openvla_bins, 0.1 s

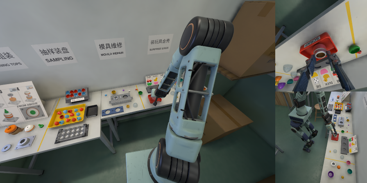R 159 39 849, 4 15 99, -100 -5 5, 39. Base. Head -9 46. Camera 1495, 0 -69 -72

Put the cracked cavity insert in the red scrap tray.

128 130 130 128 128 128 95 128 128 128 128 128
